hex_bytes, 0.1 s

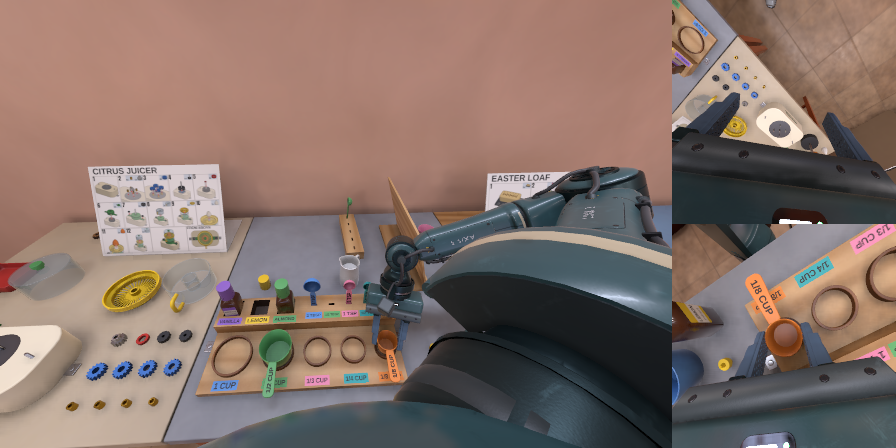R 115 513 238, -8 91 -40, -97 2 25, 44. L -505 164 3, 1 100 -1, -77 0 -64, 110. Base. Head -40 38. Camera 566, 0 61 79, 100 0 0

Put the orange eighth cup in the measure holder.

7F480181E800800800B0D800800800800800800000800800800800800
